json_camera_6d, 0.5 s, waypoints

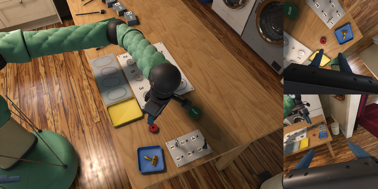R -319 272 510, 86 11 50, 23 80 -56, 110. L 47 80 741, -9 60 80, -56 63 -53, 47. Camera 838, -5 -57 -82
{"right": {"position": [-0.319, 0.272, 0.510], "rotation": [0.455, -0.596, -0.661, 0.226, 0.796, -0.561], "gripper": 0.110}, "left": {"position": [0.047, 0.080, 0.741], "rotation": [0.822, 0.495, -0.281, -0.563, 0.632, -0.532], "gripper": 0.047}}

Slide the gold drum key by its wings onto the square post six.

{"right": {"position": [-0.319, 0.272, 0.510], "rotation": [0.454, -0.596, -0.662, 0.228, 0.796, -0.561], "gripper": 0.110}, "left": {"position": [0.054, 0.227, 0.771], "rotation": [0.802, 0.527, 0.281, -0.335, 0.786, -0.519], "gripper": 0.047}}
